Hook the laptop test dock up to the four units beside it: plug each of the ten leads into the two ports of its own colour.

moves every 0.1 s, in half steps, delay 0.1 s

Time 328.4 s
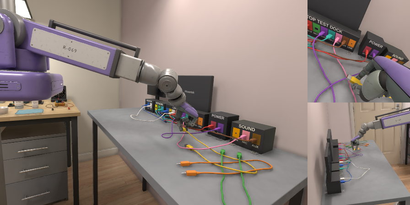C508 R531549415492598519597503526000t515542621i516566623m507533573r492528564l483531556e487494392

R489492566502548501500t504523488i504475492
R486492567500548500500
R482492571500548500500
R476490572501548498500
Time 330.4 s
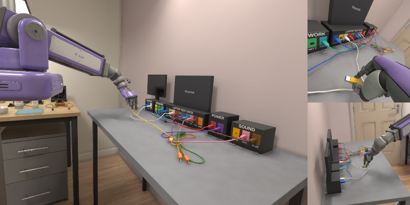C508 R467545499513598517575502433000t517543621i524564623m507532570r492529564l483531556e429490482

R380504567501490503500i495473490
R377504565502488504500t509522488i493473489
R375504561502486504500
R376504559501484503500t510523488i502477493
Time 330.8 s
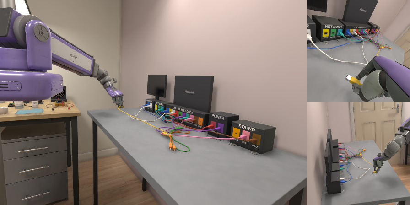C508 R443546513512598518579502439000t518541622i517564623m507532570r492529564l483531556e409491493

R382504565501484503500t506524487
R403504569501486503500
R483502553501498503500t502521489
R571500530501512503500t501519490
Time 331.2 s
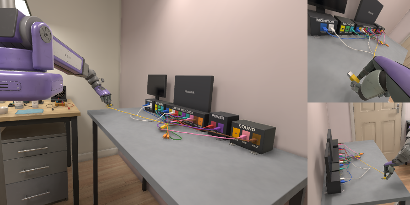C508 R422546526510598519585502447000t522544621i515566623m507532570r492529564l483531556e390492502

R623498506501520503500
R639498493500522500500
R640498484498524499500
R641496482499524497500t498519490i504475492
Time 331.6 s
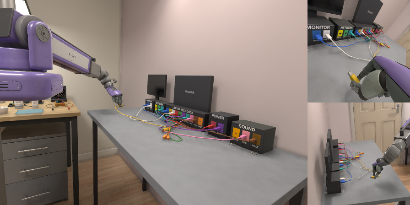C508 R445546527512598517577502436000t523543621i515565623m507532570r492529564l483531556e407492509

R641496482499524497500
R640496484499522497500
R630496484499520497500t497521490
R613496486499518497500
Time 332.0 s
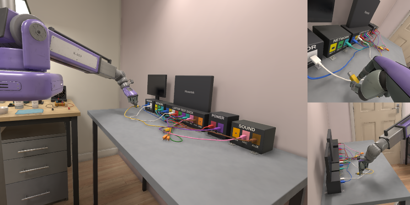C508 R472546525515598514566501425000t523542621i515564622m507532570r492529564l483531556e431492513

R588498487499516497500t496521490
R565498491501512498500
R535498493
Rt494514494i503484496
